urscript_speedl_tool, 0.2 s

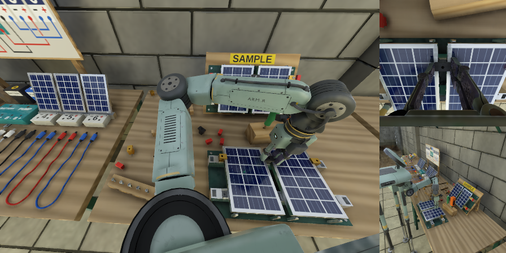R 289 411 218, 0 100 0, 100 0 -5, 35. Base. Head -11 49. Camera 1339, 0 75 66, 100 0 0

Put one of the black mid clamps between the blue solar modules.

speedl(in_tool([0.002, 0.001, -0.003, 0.01, 0.00, 0.00]), a=5)
rq_move(159)
set_base([0.000, 0.000, 0.00])
set_head([0.00, 0.00])
